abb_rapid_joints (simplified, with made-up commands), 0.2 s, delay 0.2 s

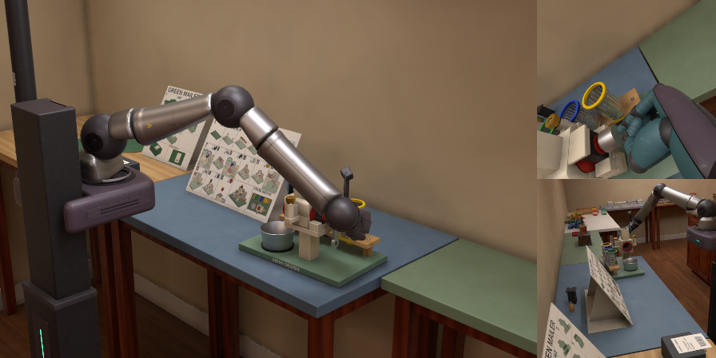R joints 60 74 -10 55 73 80 -41, 492 -412 1048, 29 87 -41, 87 -41 -25, 0, tips 21 44 81, 18 48 124, 6 43 75, -10 40 66, -22 39 60. Torso joints 853. Base. Camera -859 -1553 1759, 65 68 -32, 72 -69 0
MoveAbsJ [59.6,73.8,-9.6,55.4,73.5,79.7,-41.2], v10, fine, tool0;
g_MoveTo 0.0;
Set_thumb [20.7,43.8,80.6];
Set_index [17.7,47.6,124.5];
Set_middle [6.0,43.1,74.7];
Set_ring [-10.1,40.2,65.9];
Set_little [-22.3,39.2,59.8];
Set_torso [853.4];
Set_base [0.0,0.0,0.0];

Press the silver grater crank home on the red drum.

MoveAbsJ [59.0,72.7,-9.1,59.1,73.8,78.4,-43.5], v80, fine, tool0;
Set_thumb [21.2,43.6,80.5];
Set_index [17.3,48.3,124.3];
Set_middle [6.0,43.1,74.6];
Set_ring [-10.2,40.2,65.8];
Set_little [-22.2,39.2,59.7];
Set_base [0.0,0.1,0.0];
